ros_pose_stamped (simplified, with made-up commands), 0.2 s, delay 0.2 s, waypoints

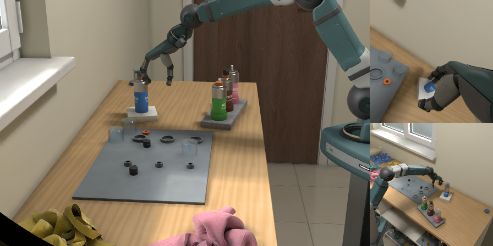R 498 -463 953, -1 0 -100, 67 -74 -1, 57, tips 15 11 124, 24 83 125, 6 83 125. Base. Camera 1145 991 1411, -42 -83 -35, -89 46 -1
pose: {position: {x: 0.4982, y: -0.4634, z: 0.9531}, orientation: {x: -0.932, y: -0.361, z: 0.003, w: 0.002}}
gripper: {position: 0.0566}
thumb: {thumb_x: 0.0154, thumb_y: 0.0111, thumb_z: 0.1241}
index: {index_x: 0.0238, index_y: 0.0828, index_z: 0.1255}
middle: {middle_x: 0.0064, middle_y: 0.0827, middle_z: 0.1253}
base: {forward: 0.0000, left: 0.0000, turn_left: 0.000}

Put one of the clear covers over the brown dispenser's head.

pose: {position: {x: 0.6089, y: -0.4370, z: 0.8942}, orientation: {x: -0.906, y: -0.424, z: 0.001, w: 0.002}}
gripper: {position: 0.0568}
thumb: {thumb_x: 0.0154, thumb_y: 0.0110, thumb_z: 0.1240}
index: {index_x: 0.0237, index_y: 0.0822, index_z: 0.1253}
middle: {middle_x: 0.0065, middle_y: 0.0830, middle_z: 0.1253}
base: {forward: 0.0005, left: -0.0001, turn_left: 0.000}
